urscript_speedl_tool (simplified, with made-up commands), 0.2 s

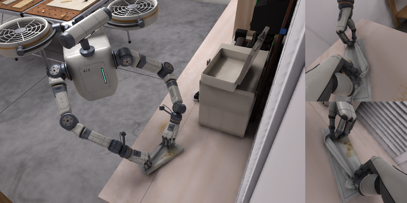R -142 1186 750, 14 99 -2, 99 -14 -5, 0, tips 17 53 119, 19 62 127, 4 50 121, -12 52 122, -28 54 109. L -17 1188 883, -7 99 -12, 50 14 86, 0, tips 17 -46 121, 21 -61 126, 3 -58 125, -12 -54 122, -28 -55 109. Camera 1207, -6 69 72, 100 9 0

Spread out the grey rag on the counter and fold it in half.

right: speedl(in_tool([0.000, 0.000, 0.000, 0.00, 0.00, 0.00]), a=5)
right: rq_move(255)
right: set_thumb([0.000, 0.000, 0.000])
right: set_index([0.000, 0.000, 0.000])
right: set_middle([0.000, 0.000, 0.000])
right: set_ring([0.000, 0.000, 0.000])
right: set_little([0.000, 0.000, 0.000])
left: speedl(in_tool([-0.002, 0.005, 0.002, 0.00, 0.00, 0.00]), a=5)
left: rq_move(255)
left: set_thumb([0.000, 0.000, 0.000])
left: set_index([0.000, 0.000, 0.000])
left: set_middle([0.000, 0.000, 0.000])
left: set_ring([0.000, 0.000, 0.000])
left: set_little([0.000, 0.000, 0.000])
